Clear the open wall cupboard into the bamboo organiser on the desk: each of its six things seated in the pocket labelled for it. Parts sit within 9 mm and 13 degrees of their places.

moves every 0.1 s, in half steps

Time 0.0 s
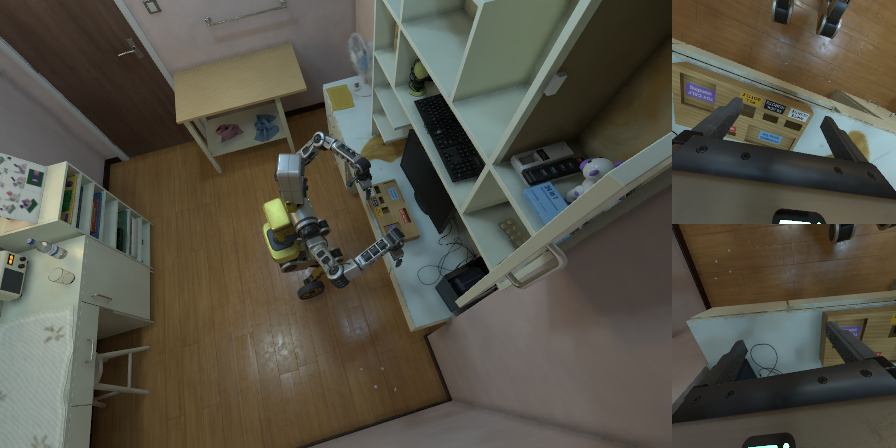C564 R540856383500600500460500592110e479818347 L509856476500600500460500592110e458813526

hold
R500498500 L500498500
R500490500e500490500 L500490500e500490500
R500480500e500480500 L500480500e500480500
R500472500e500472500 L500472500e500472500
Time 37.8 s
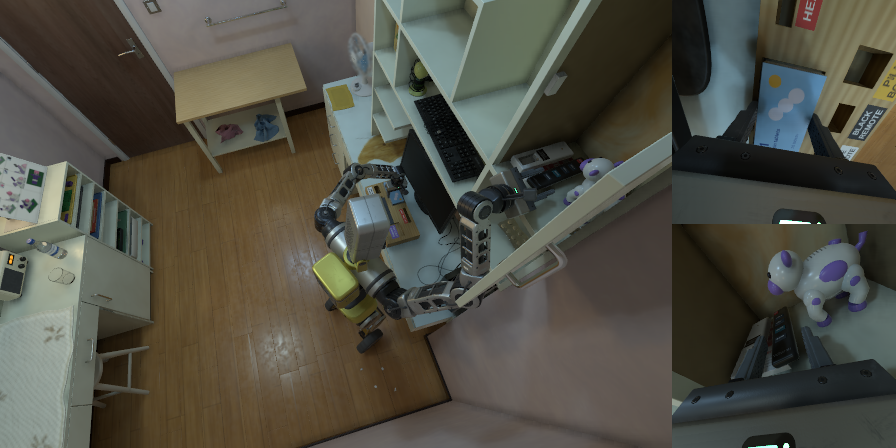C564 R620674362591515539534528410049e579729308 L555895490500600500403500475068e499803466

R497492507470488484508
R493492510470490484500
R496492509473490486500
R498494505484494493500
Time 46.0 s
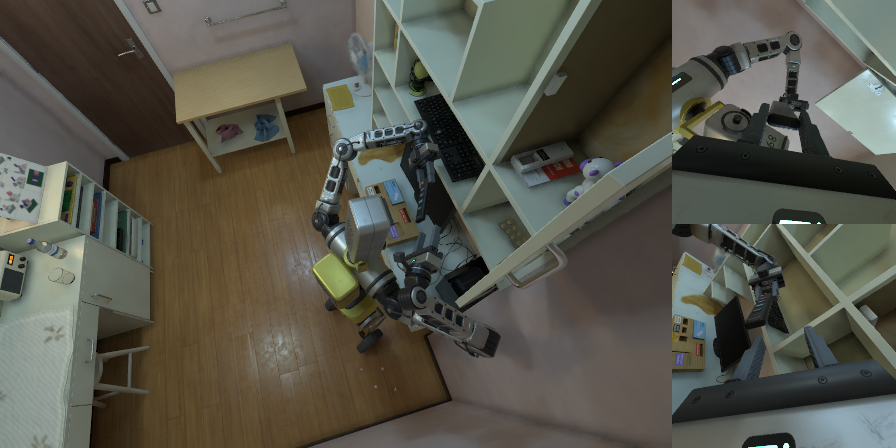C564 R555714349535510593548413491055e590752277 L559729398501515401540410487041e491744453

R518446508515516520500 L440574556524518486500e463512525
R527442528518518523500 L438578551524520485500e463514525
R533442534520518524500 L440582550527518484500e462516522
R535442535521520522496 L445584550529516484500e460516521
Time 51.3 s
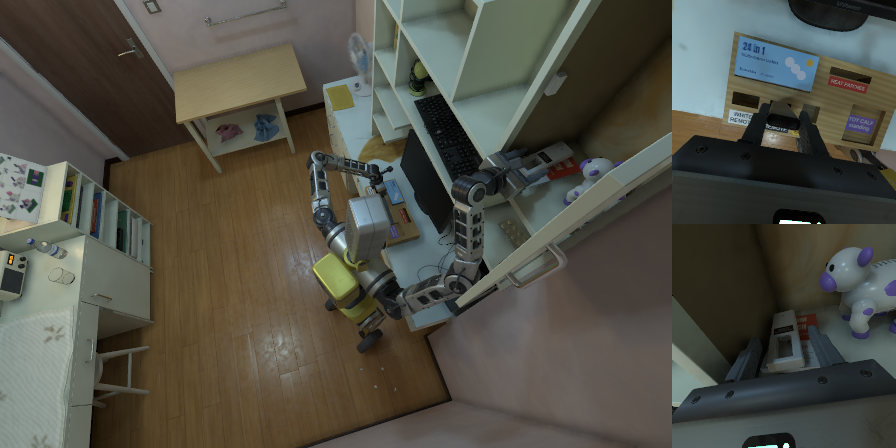C564 R616672376588514545546501411065e575727316 L538871484530595508527500404041e457788473

hold
R500500500
R500500500500500500500
hold
R500502500
R500508500500504500500
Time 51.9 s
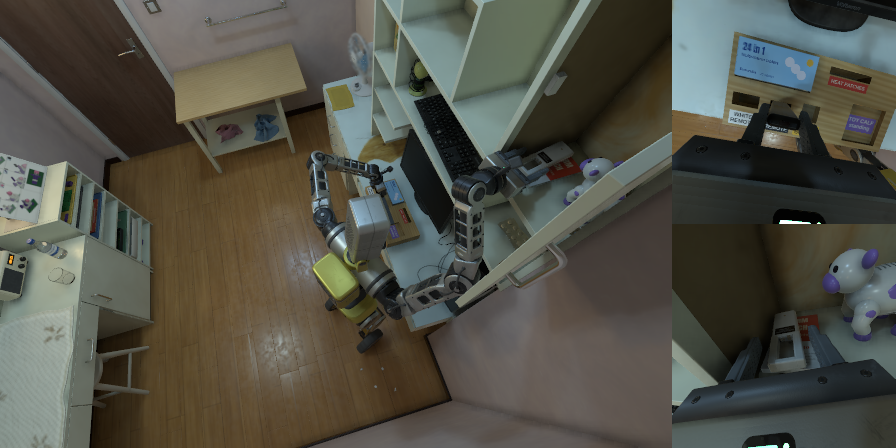C564 R616672377588514546546500411065e575727316 L538871484530595508527500404041e457788473

R501516498500506500500
R501520498500506500500
R501520498
R500520500500500500500
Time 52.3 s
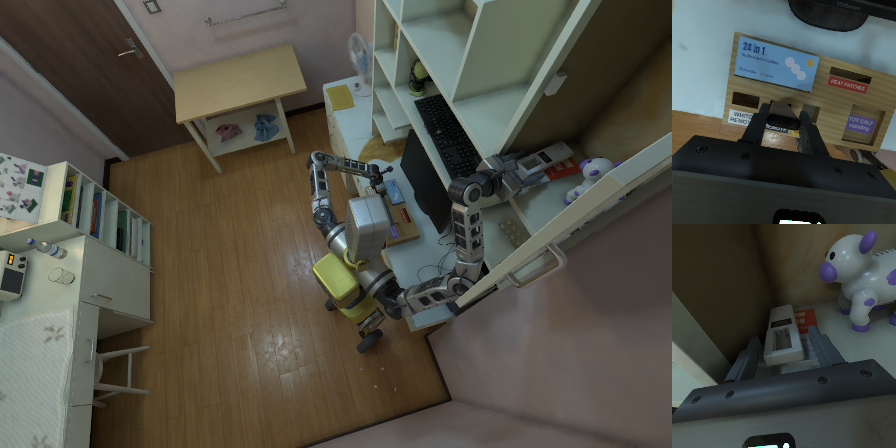C564 R616676376590514542543500410065e577728315 L538871484530595508527500404041e457788473

R500518500
R500510500
R500504500
hold
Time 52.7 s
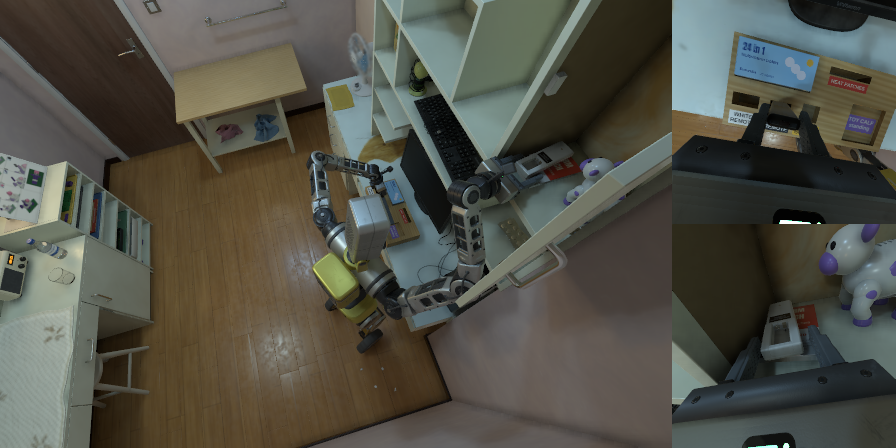C564 R616678376589514543543500410065e579729313 L538871484530595508527500404041e457788473

R500500500500500500476 L500500500499500502514
hold
hold
hold
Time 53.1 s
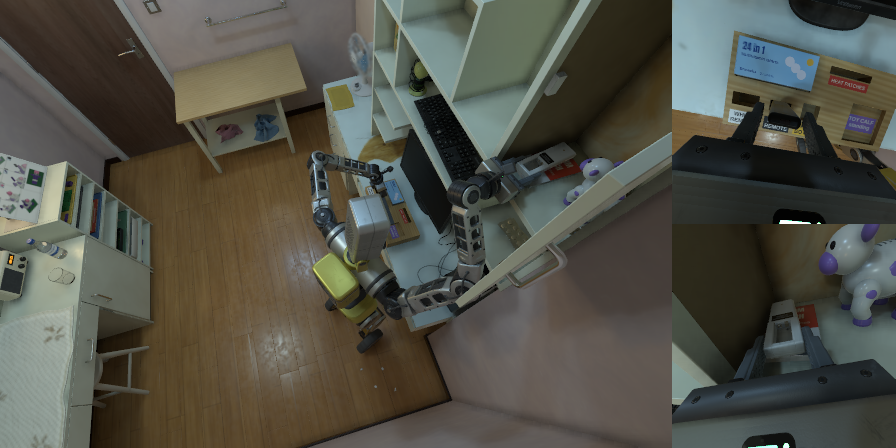C564 R616678376589514542543500410050e579729313 L538871484529595508527500404055e457788473

R496498498 L498494499
R484490493 L488464497
R464480482 L479430493498498499500
R439480464500498496500 L482410481492496503500
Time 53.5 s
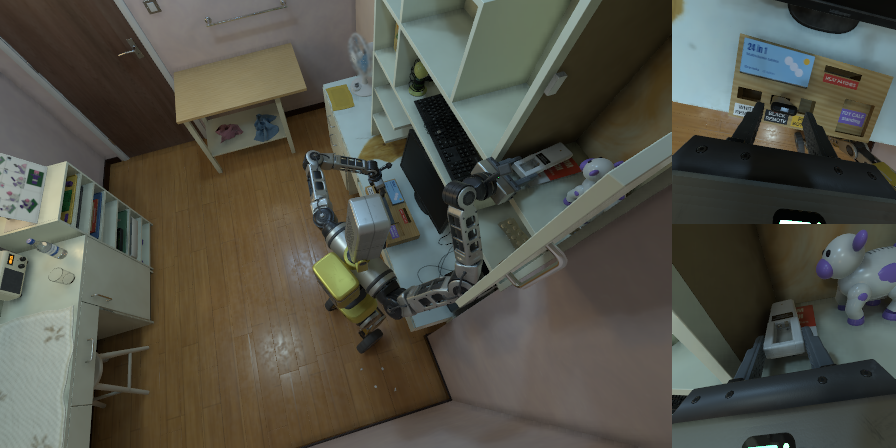C564 R611676374589514543543500410050e577728313 L535861483529595507529498404055e452786472

R425486447500496489500 L491406467485494509500
R439490431505494478500 L504410456477490512500
R457492424507492470500 L513414447470488513500e528466502
R470494425506490468500 L518420445468486517500
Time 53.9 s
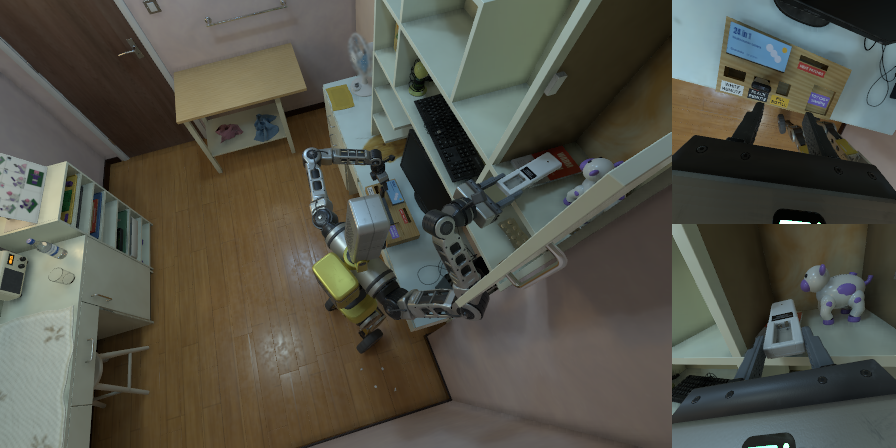C564 R598674358588496548547494412050e579731300 L536841472521597491537484408055e452780472

R477496430504488467500e524544421 L517422446468486517500
R476500437504486467500 L517424446467486514500
R471508443503482469500 L517424446467488514503
R465520460501476474500 L518424445468488517500
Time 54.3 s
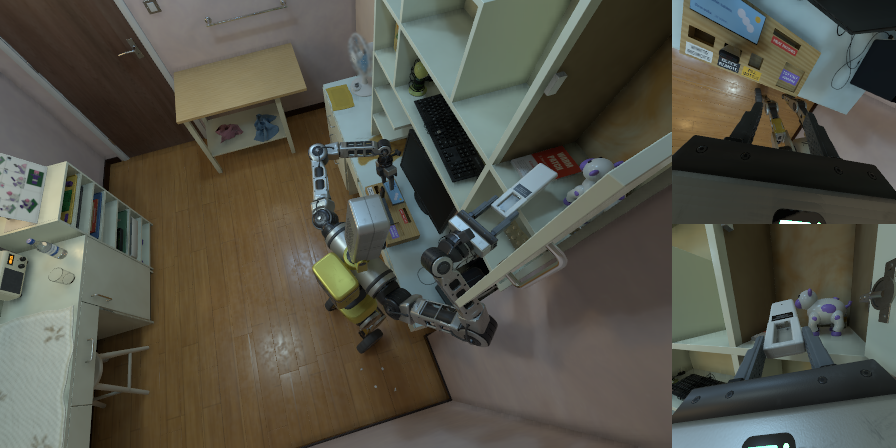C564 R592675345577473558556484418050e585742284 L540824460512594469548467419058e460774472

R462532476497470481500 L518422445468488517500
R459542495494466489500 L516420444469488515500
R455548508490466493500 L515418443469486515503
R456552515488466497500 L514416440469486515500e530472492
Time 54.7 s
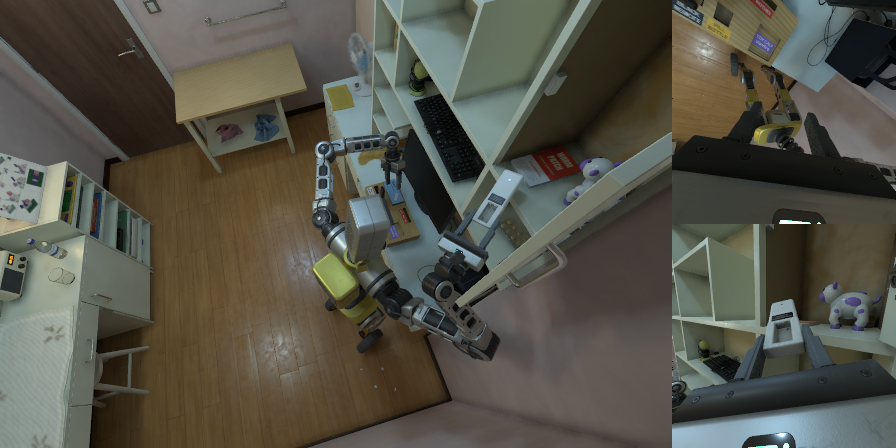C564 R582684344558471577573475436050e589753275 L543805448505585448561456434061e468769471

R459554519487466501500 L512414440467488516500e526472490
R461556518483468503500 L513412438467490516500e526476490
R463556519480468504500 L511410437469490515504
R465554519479468504500 L509408436468488517500
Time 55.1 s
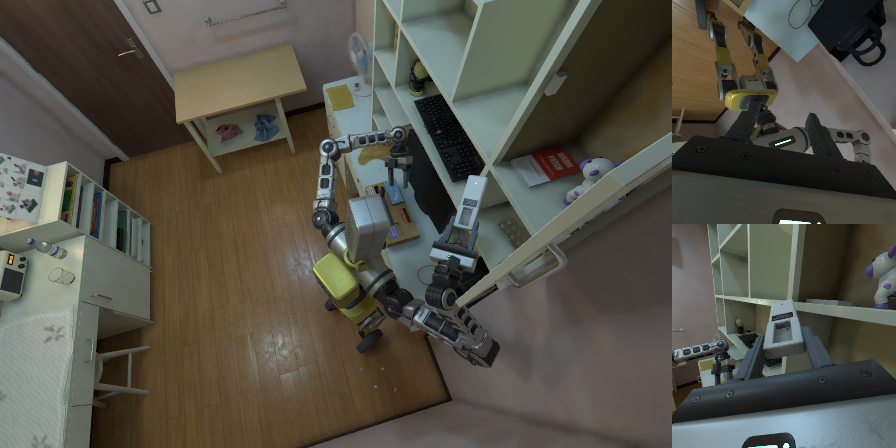C564 R573697348536484592587470460050e591760271 L546785434501571429571450451065e474763469

R465552519479470504500 L508408438467488516500
R468552518478472505500 L510408443467490516500
R467552520477472507500 L512406448468492517500
R469552525477472507500 L516408455468492517500e524478485
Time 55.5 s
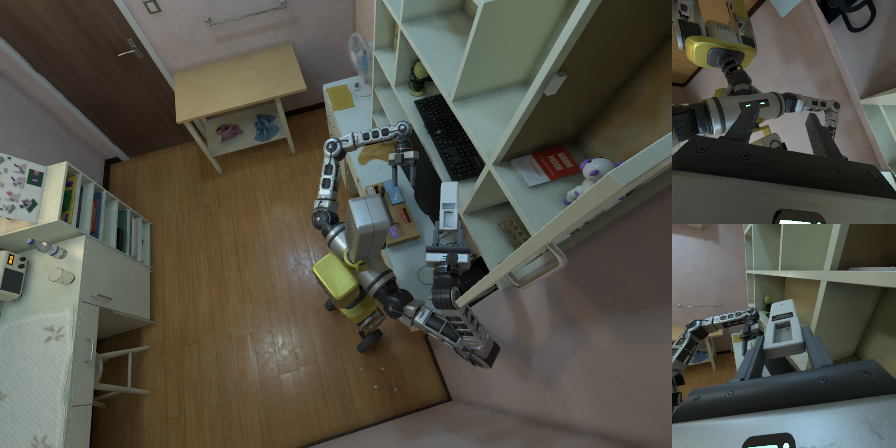C564 R566709353515502599594469486050e592764270 L548764421499551414581450469065e480759466

R470550533478472505500e506506505 L518408460468490517500
R472542547482476505500 L517410466468490518500
R477532556487484505500 L518410471468492518500
R488520541492492503500 L521412477468492517500
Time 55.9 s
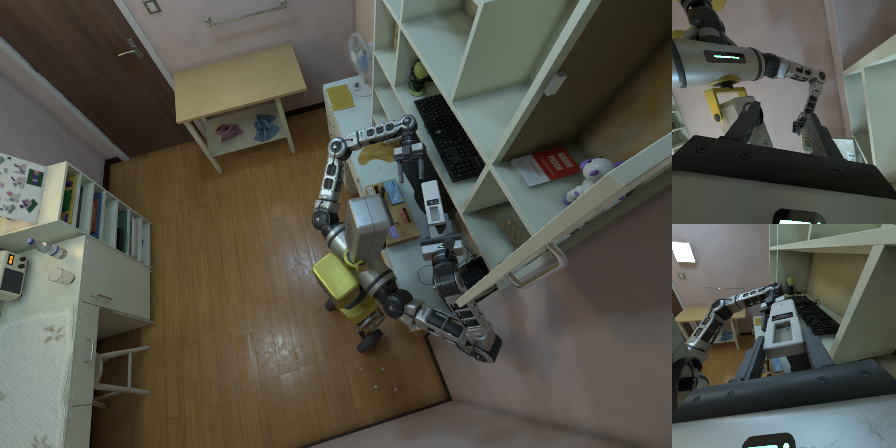C564 R560717363500515599596472505050e594764274 L552744414499529404589457486065e485755463

L523412478468492517500
L524410471468492518500
L525412465468492518500
L522422455473492516500e512480483
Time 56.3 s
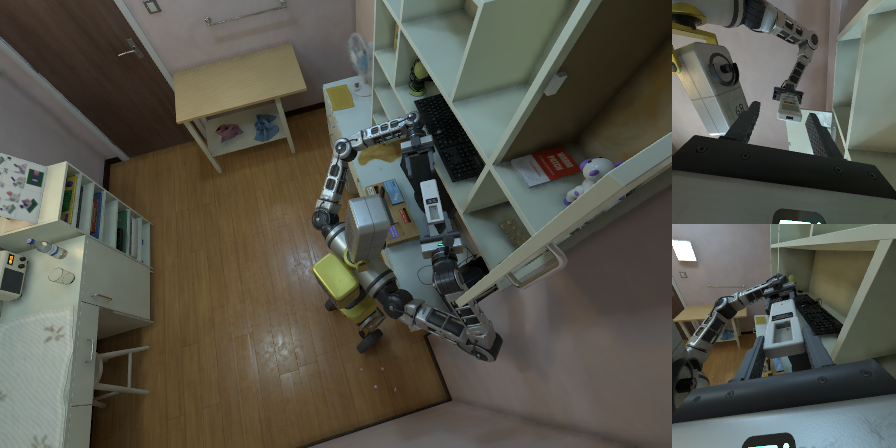C564 R560718363499515599596472505050e595763275 L558725407503506400595468501065e490753460

L517438446477494512500e507478484
L510466463
L503490488
hold
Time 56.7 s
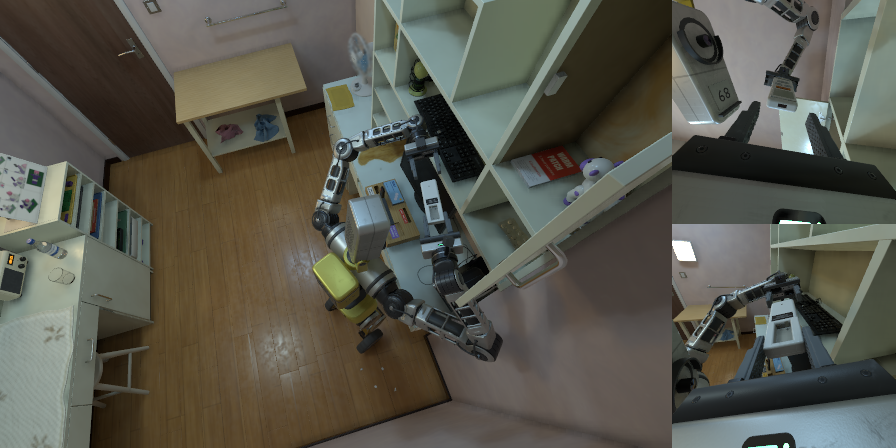C564 R560718363499515599596472505050e595763275 L559718401505499400596472505065e492750457

hold
L500500500499500502500
hold
L501502483498500499500
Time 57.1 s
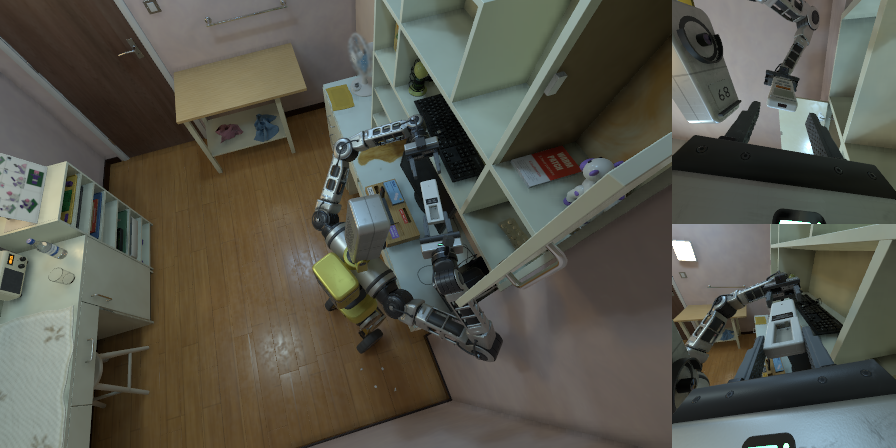C564 R560718363499515599596472505050e595763275 L559718400505498400596473505065e492750457

L500502452498500499500
L500500436497500501500
L500498441497500501500
L502500461
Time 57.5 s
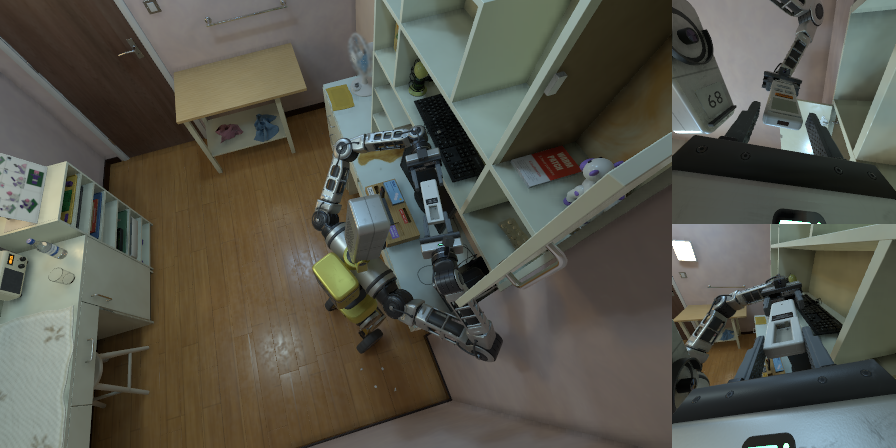C564 R560718363499515599596472505050e595763275 L560718388505496400596473505065e492749456

L500500485
hold
hold
L500500500500500500477
hold
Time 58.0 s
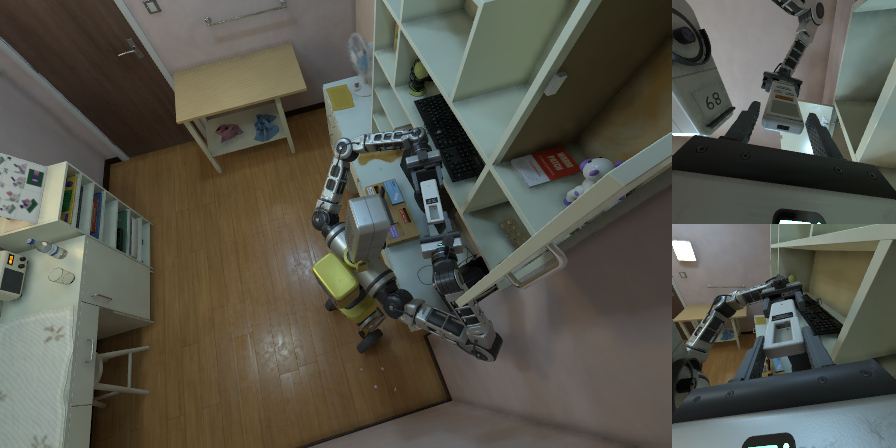C564 R560718363499515599596472505050e595763275 L560718387505496400596473506060e492748456

hold
hold
R498500499500498500514
hold
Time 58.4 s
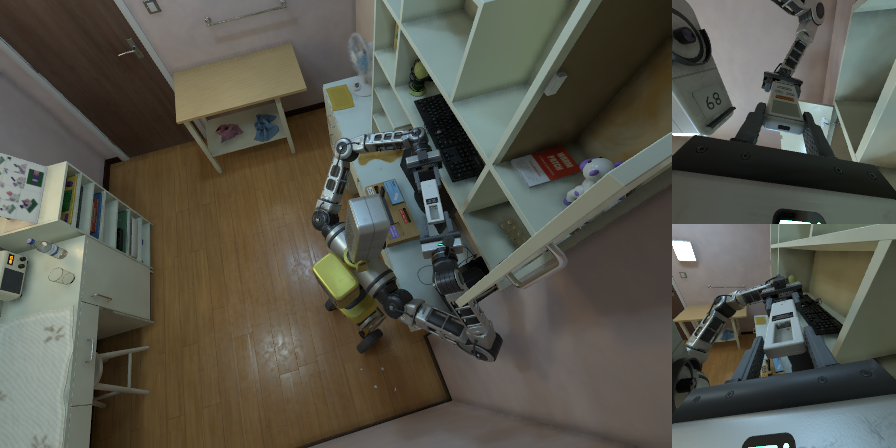C564 R560718363499515599596472505064e595763275 L560718387505496400596473506050e492748456

hold
hold
R501496478 L497506512501500498500
R500490441 L493520530504502495500
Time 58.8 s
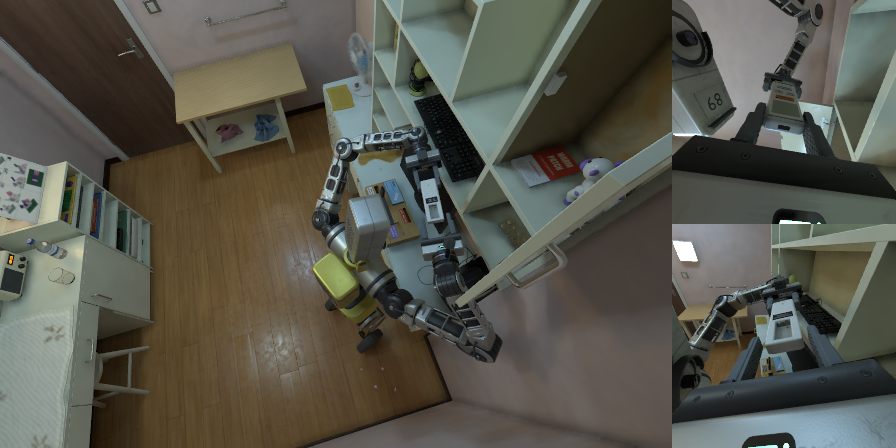C564 R560717360499515599596472505064e594764274 L559719389504497400596472505050e492749457

R501486430503504503500 L488542547513502491500
R502482451507508514500 L480566559522502486500
R502482481511512525500 L476584564525504483500
R504482506514514528500 L476592564529504480500e469518521
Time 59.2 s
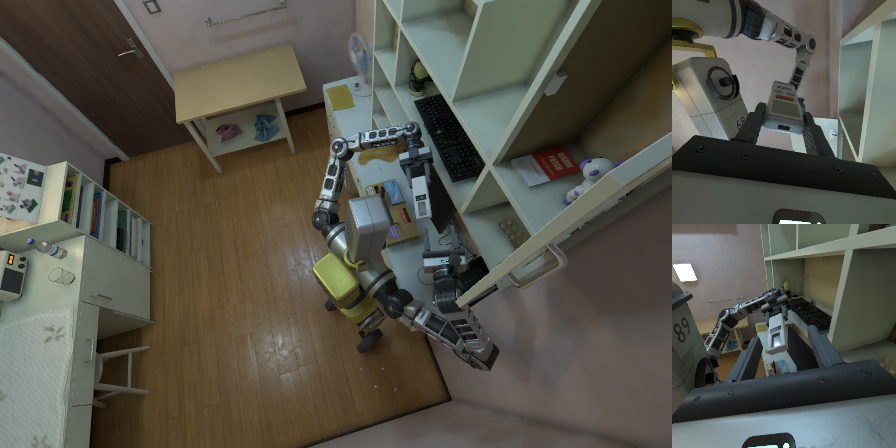C564 R561714351503510599598482499064e592766269 L556732400503511401593463499050e487753461

R505484518513516530500 L476594557529504480500e465518519
R504484520513516530500 L474594552529504480500e465520519
R504484520514514528500 L475596555531504479500e466522518
R504486521516514529500 L475594557531506479500e467520516
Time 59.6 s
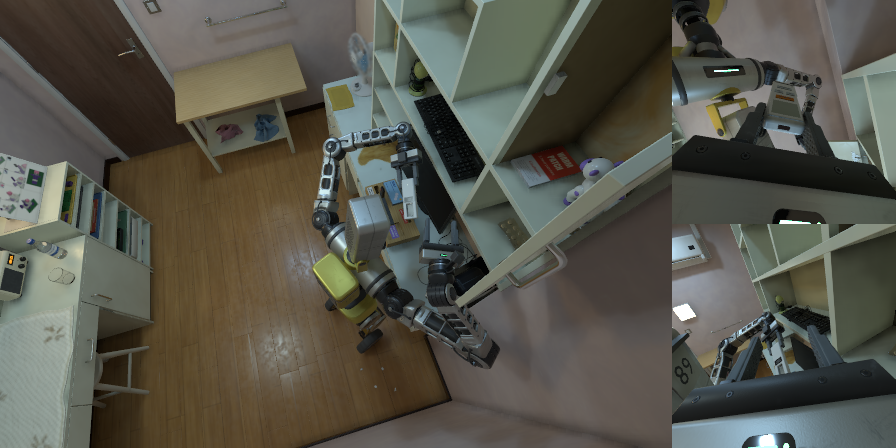C564 R562710355515500599599508485064e591763270 L549756414504535407584448484050e479758466

R506486520515516531500 L474592558530508483500
R507486519515516531500 L473592560529508484500
R509486519516516529500 L474590563530510487500
R510486518516516529500 L475588565530512487500
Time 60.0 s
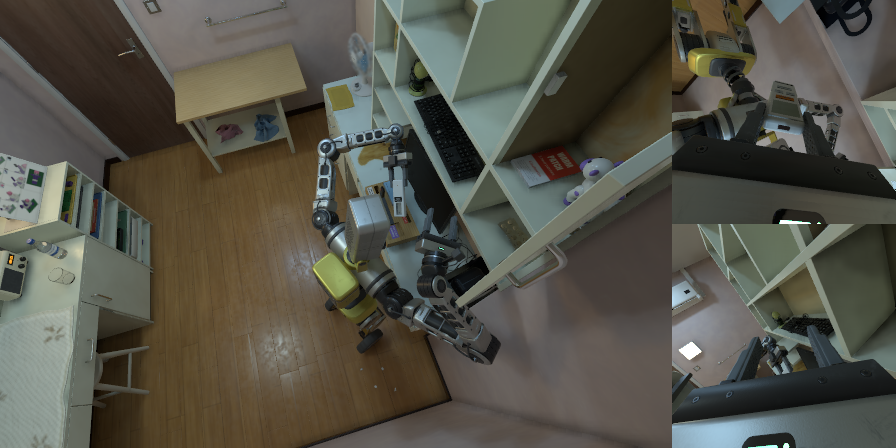C564 R564706360528494596591533476064e591758273 L543777428503555417576445466050e473763469

R513486515516516529497 L474588567529512489500
R516486514516516529500 L472586568530514492500e480516506
R518486513514516528500 L473584569532516492500e483512503
R521486507516516529500 L473582571531516494500e485514504
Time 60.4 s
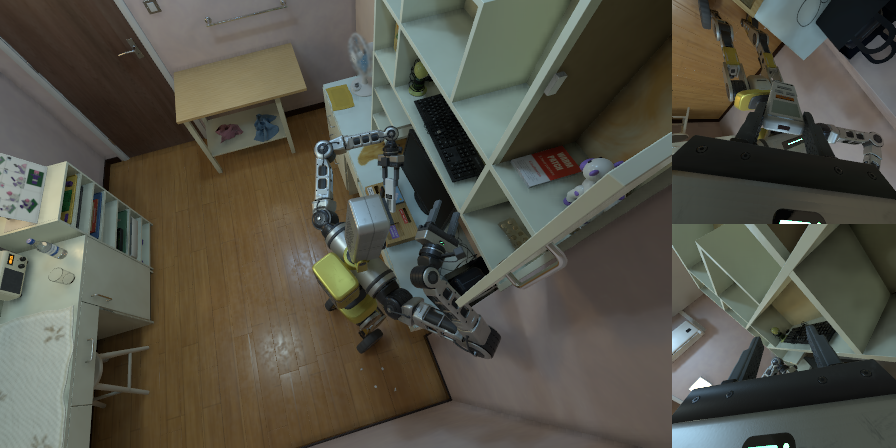C564 R567704362539491591580552471061e590753276 L538794442500571430568449448050e468767470

R524486504516516527500 L472582573530516496500e487514505
R527484503516518527500 L473580575530518496500
R528484502518518528500 L473580575530518496500
R525484503519518526497e489478510 L474578578531518499500
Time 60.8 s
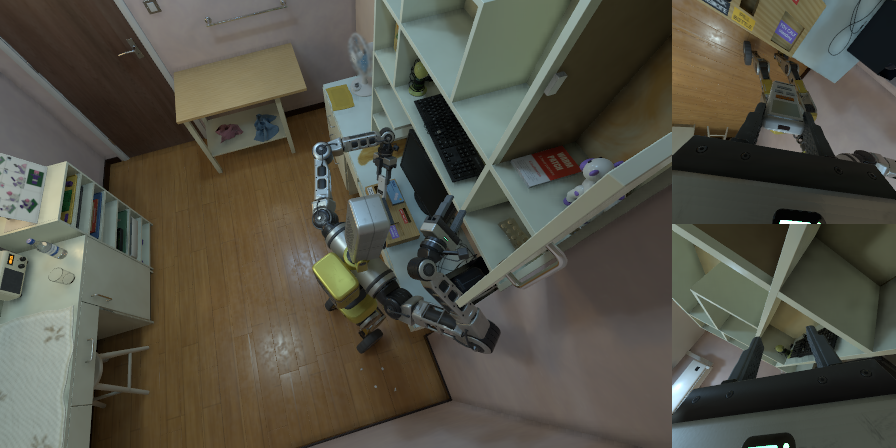C564 R573700363555489583560574470061e588748280 L531814461493587451557463427050e465771472

R523482502518518523500 L474578578531520499500
R521480503518518523500 L476576579532520497500
R523478504520518524500 L477576580532518497500
R521478503520518524500 L481576581530518496500
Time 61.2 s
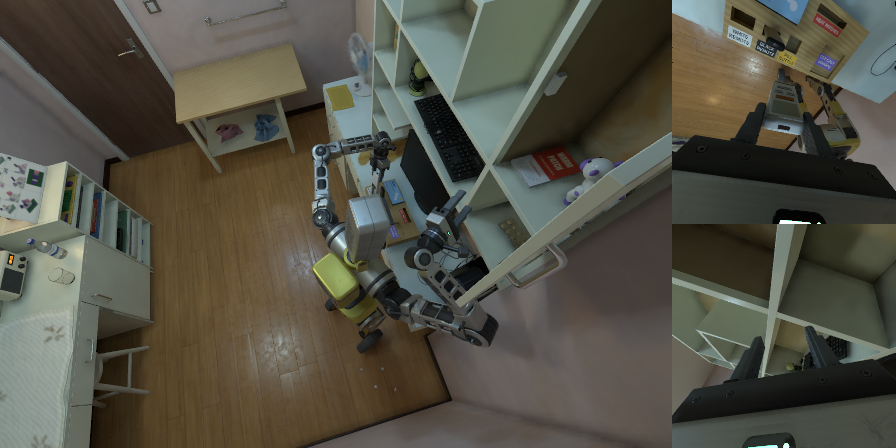C564 R578695364568489573541588475058e586742283 L526832479489596475545482412050e463775472

R521480503520518524500 L487576582530520496500
R519478502521518522500 L495574583529520493500e499514502
R521478503521518522500 L509574577525516487500e507514503
R522478505520518524500 L530576566519514482500
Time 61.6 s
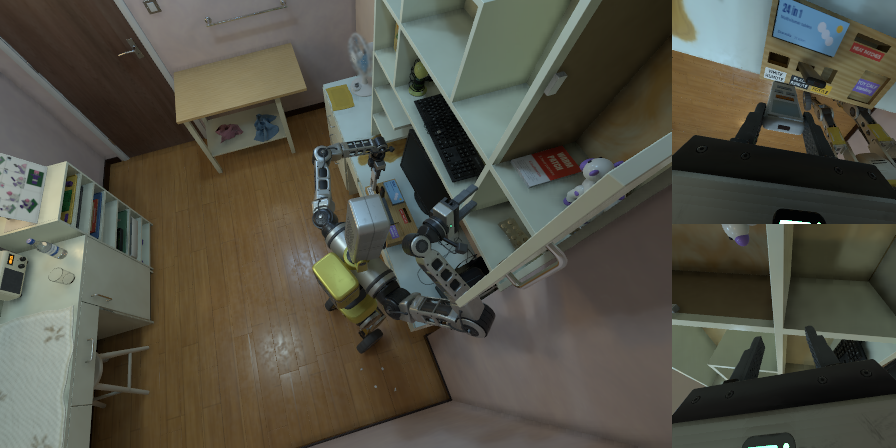C564 R583690365579492561521597485058e583737289 L526849496494600496531498405050e463779473

R527480508520520524500 L534576546511510485500
R533482510521520522500 L523574521504504491500
R543484517518516519500 L510554507502502495500
R553488524515512515500e497492525 L504524500
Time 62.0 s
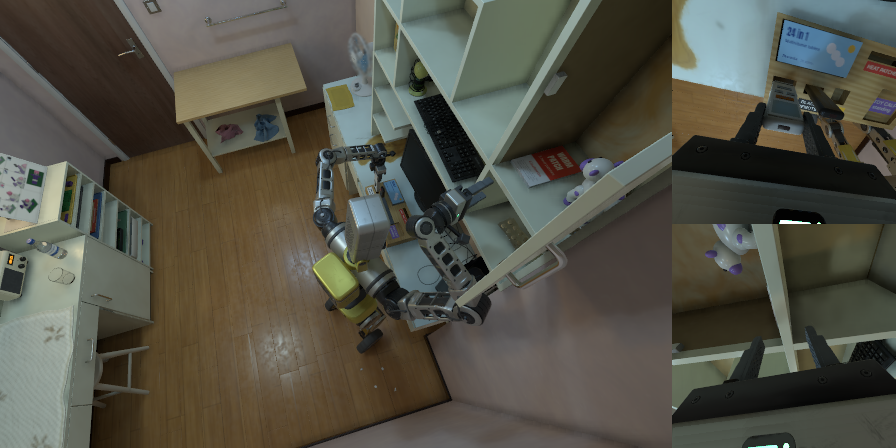C564 R591687368587498549503600497058e580732297 L530862501499600500527500404050e467785474

R546494520508508510500
R523498508 L501498498
hold
hold
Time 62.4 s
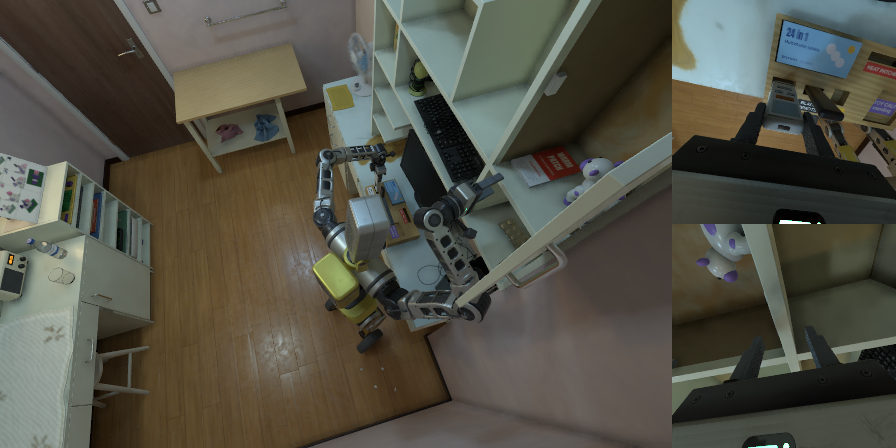C564 R596686370588500547500600500058e580732299 L530862501500600500527500404050e467786474

hold
hold
R524500506498500504500 L503506503
R547502512496500509500 L506514505499498502500
R558504517495500511500 L506520505
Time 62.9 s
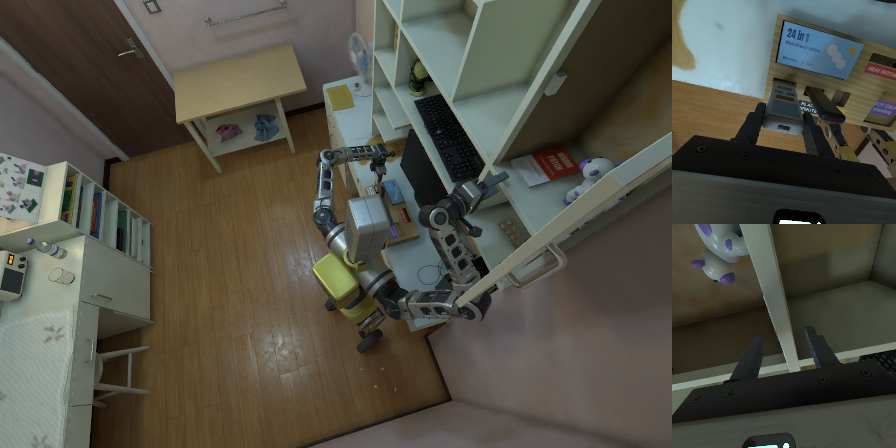C564 R601686371588503547497600498058e581732300 L531864501499600499528500404050e469786474

R558502517496500509500 L502520501
R551502514496500509500 L500524500
R543506511497502507500 L500530500
R531512509498500504500 L500534500
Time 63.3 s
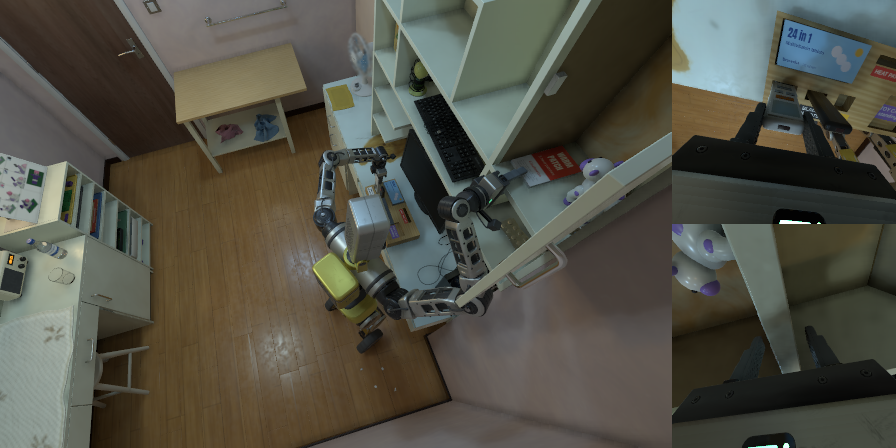C564 R612687374588511546490599495058e583733303 L531870502499600499528500404050e471789474

R512514503499500502500 L500534500
R485508493 L498528499
R466504487 L498522499
R457504483 L500512500
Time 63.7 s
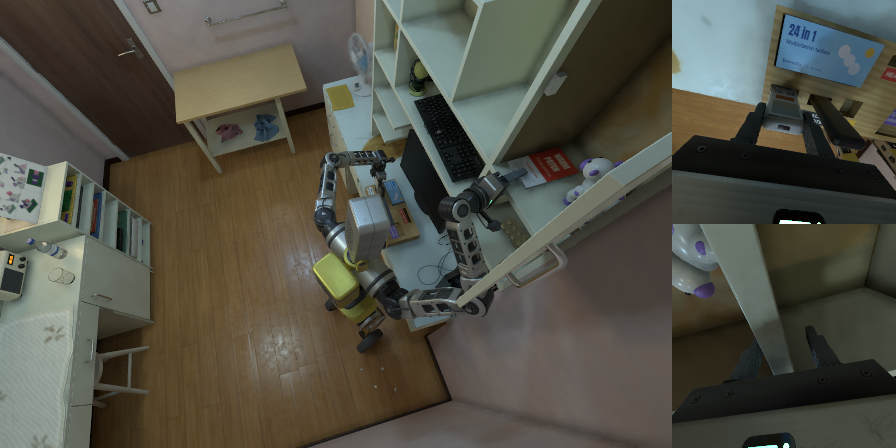C564 R611689374588512546490599495058e584734303 L531876502499600499528500404050e472792474

R457502483
R456502485
R456504485
R456504485
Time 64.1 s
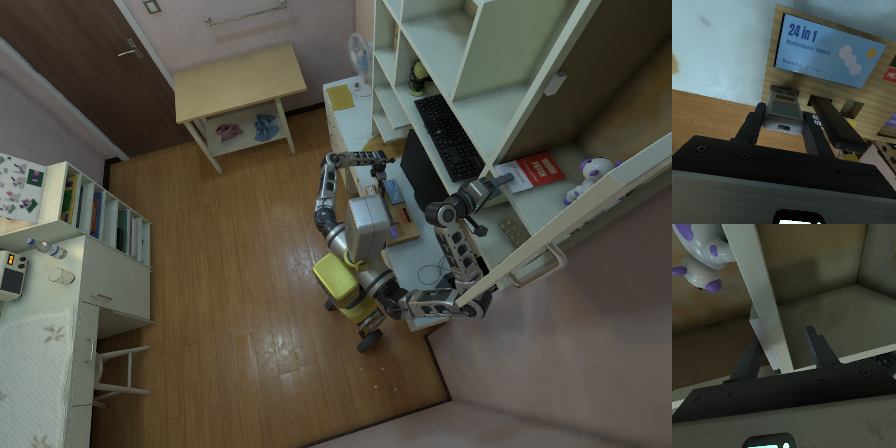C564 R602689370588511546490599495058e581732301 L531877502499600499528500404050e472792474

R460502486e483488488
R477490492502500495500e487492490
R496478498505500489500
R506472501506500487500
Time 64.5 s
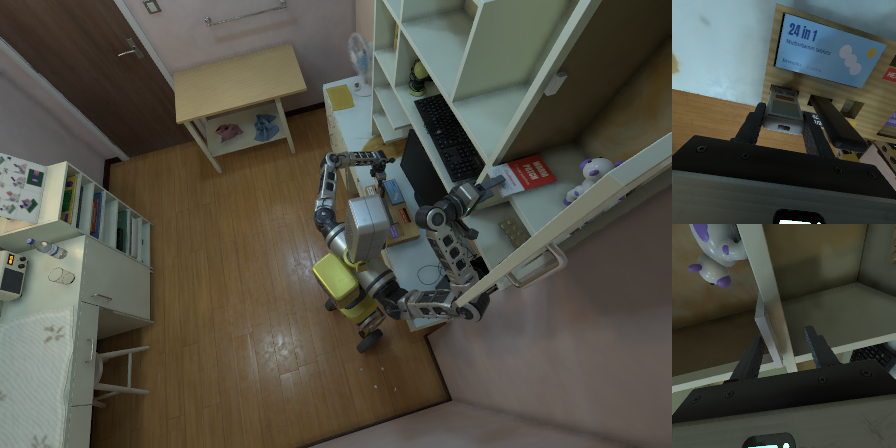C564 R597687369588508546493600497058e579731299 L531877502499600499528500404050e472792474

R507472503506500487500
R504482502506500492500
hold
hold
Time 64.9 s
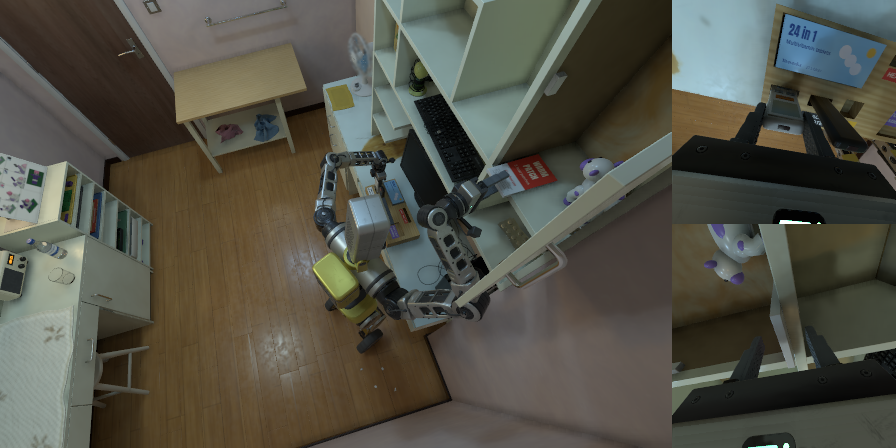C564 R598683369589500546500600500058e579731299 L531877502499600499528500404050e472792474

R500500500500500500460 L500500500500500500512
R498500499500500500460
R498500499500500500460
R500500500500500500484
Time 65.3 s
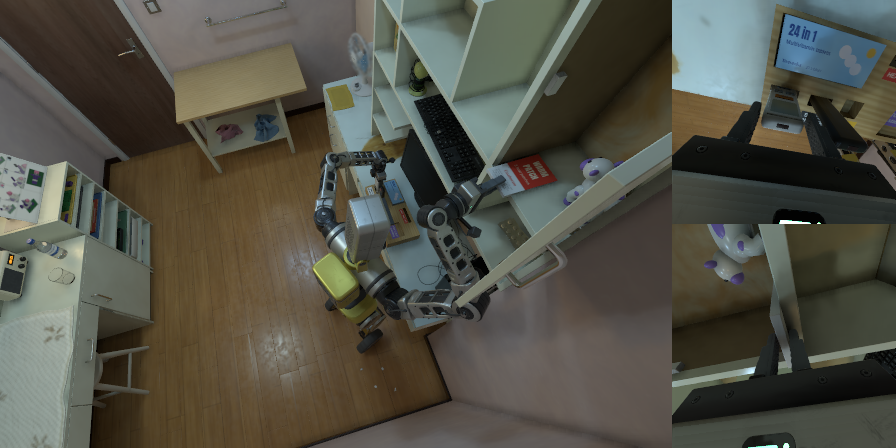C564 R598683369589500546500600500016e579731299 L531876502499600499528500404062e472792474

hold
hold
R497498497 L500494500
R483494490 L500462500
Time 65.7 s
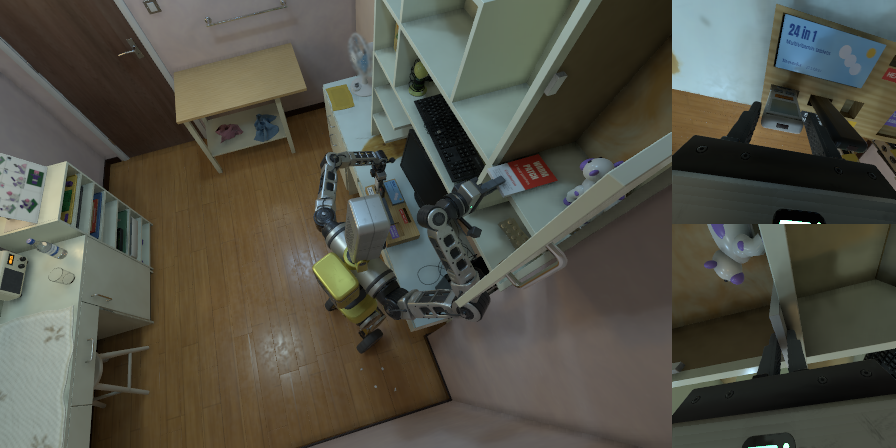C564 R598683369589500546500600500011e579731299 L531876502499600499528500404062e472792474

R466488478499498497500 L501426498499498497500
R448480464499496488500 L507406485498492495500
R442476454496492479500 L512404468499484493500e470456498
R453472459495488472500 L518410451496476489500
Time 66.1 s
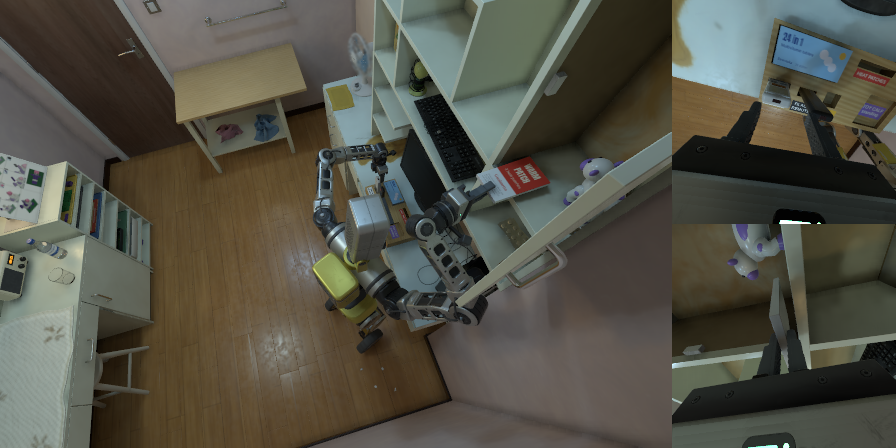C564 R589679363587495548506600499011e577730295 L532860499502600499532498405062e466784474

R465468467495486467500 L523420438495470487500
R473468472493486466500e519522482 L529428430491468485500
R476468476493486466500e526524492 L533430423486470487500
R479472478493486466500e524524486 L534432419483472490500
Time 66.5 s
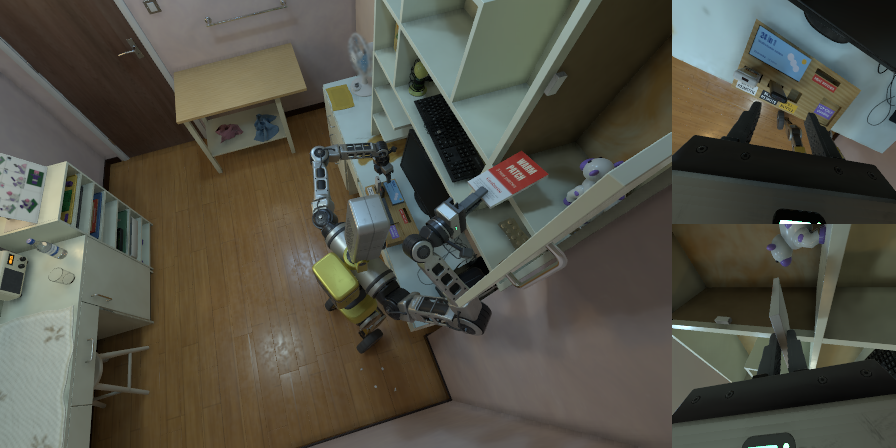C564 R581672356578477558530595497011e580734290 L538842485513599495552489415062e460779473

R480476480493486466500e519524478 L537434418480472491495
R481482485491486465500 L539436414475474491500
R483490490491488467500 L539436412473476492494
R486498498489488466500 L540438415473476492500
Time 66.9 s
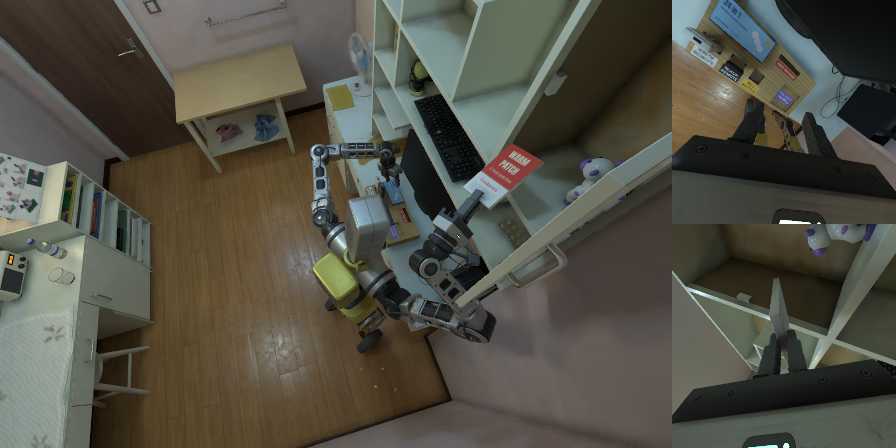C564 R576668351562461568557582495011e584740285 L547826464523595481568470433054e462774472

R489504504489488466500 L540438415473478492497e515478496
R492512507486488467500 L541438413470478493500e522476495
R492520514483488468500 L541438413470478493497e522478495
R495528520483488470500 L541438413470480493500
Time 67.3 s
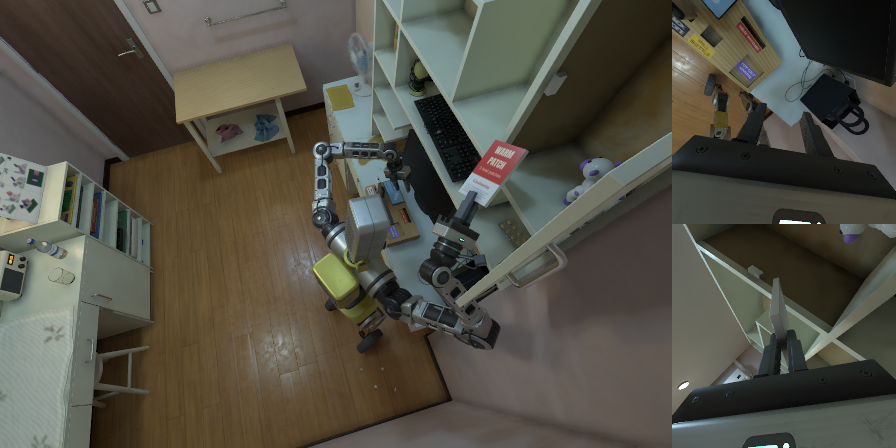C564 R574670353544456578576564494011e589748281 L556812444533588466576454454048e467769471

R499536526483490470500 L541438413468480492500
R502542525481492469500 L540436415468480494500
R504546521481492469500 L540432417468482494495
R502548514482492468500 L537428418468484494500
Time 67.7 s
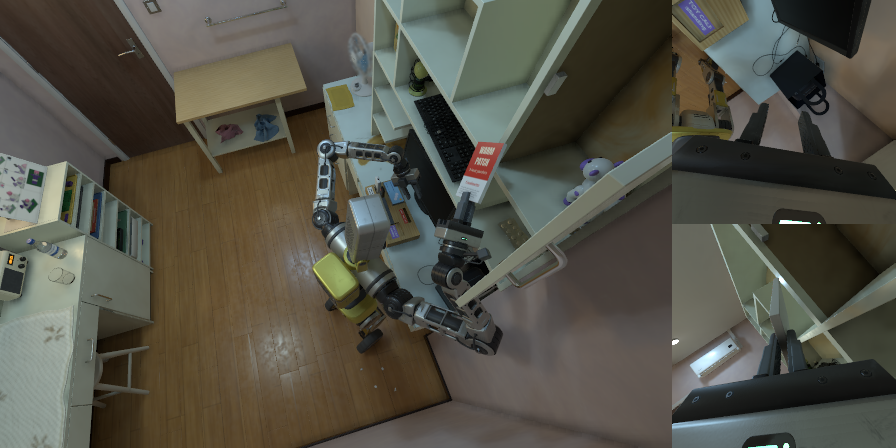C564 R574679358528459587590544492011e593756278 L565797425543576452579442478043e472766470

R502550510483492468500 L533424421465486495497
R502550505483492468500 L531418426465488495500
R504550500482494468500 L527414431467490496500
R505552494482494466500 L522408437466494498500e524478486
